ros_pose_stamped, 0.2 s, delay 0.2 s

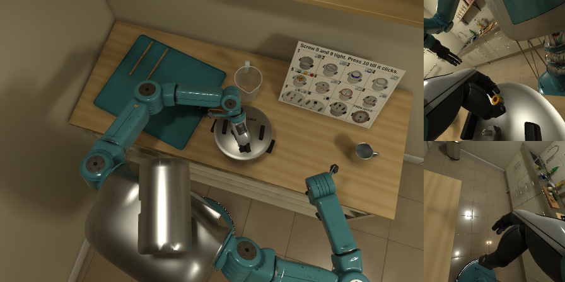R 330 -382 237, 14 27 -95, -41 -86 -30, 66, tips 15 7 124, 21 88 125, 4 88 125. L 406 -42 186, 0 0 -100, 53 85 0, 29, tips 16 -26 125, 24 -70 125, 6 -70 125. Base. Camera 60 -190 1395, 23 19 -95, 51 -86 -5
right_pose: {position: {x: 0.3298, y: -0.3819, z: 0.2375}, orientation: {x: -0.964, y: 0.219, z: -0.037, w: 0.148}}
right_gripper: {position: 0.0662}
right_thumb: {thumb_x: 0.0148, thumb_y: 0.0065, thumb_z: 0.1239}
right_index: {index_x: 0.0213, index_y: 0.0875, index_z: 0.1253}
right_middle: {middle_x: 0.0039, middle_y: 0.0878, middle_z: 0.1254}
left_pose: {position: {x: 0.4059, y: -0.0417, z: 0.1857}, orientation: {x: 0.277, y: 0.961, z: -0.002, w: 0.001}}
left_gripper: {position: 0.0287}
left_thumb: {thumb_x: 0.0156, thumb_y: -0.0262, thumb_z: 0.1246}
left_index: {index_x: 0.0238, index_y: -0.0698, index_z: 0.1251}
left_middle: {middle_x: 0.0061, middle_y: -0.0699, middle_z: 0.1254}
base: {forward: 0.0000, left: 0.0000, turn_left: 0.000}

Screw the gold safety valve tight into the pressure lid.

right_pose: {position: {x: 0.3299, y: -0.3818, z: 0.2374}, orientation: {x: -0.964, y: 0.219, z: -0.037, w: 0.148}}
right_gripper: {position: 0.0659}
right_thumb: {thumb_x: 0.0142, thumb_y: 0.0059, thumb_z: 0.1239}
right_index: {index_x: 0.0213, index_y: 0.0873, index_z: 0.1253}
right_middle: {middle_x: 0.0039, middle_y: 0.0876, middle_z: 0.1253}
left_pose: {position: {x: 0.4059, y: -0.0417, z: 0.1857}, orientation: {x: 0.278, y: 0.961, z: -0.002, w: 0.001}}
left_gripper: {position: 0.0146}
left_thumb: {thumb_x: 0.0149, thumb_y: -0.0356, thumb_z: 0.1246}
left_index: {index_x: 0.0237, index_y: -0.0635, index_z: 0.1251}
left_middle: {middle_x: 0.0057, middle_y: -0.0673, middle_z: 0.1254}
base: {forward: 0.0000, left: 0.0001, turn_left: 0.000}
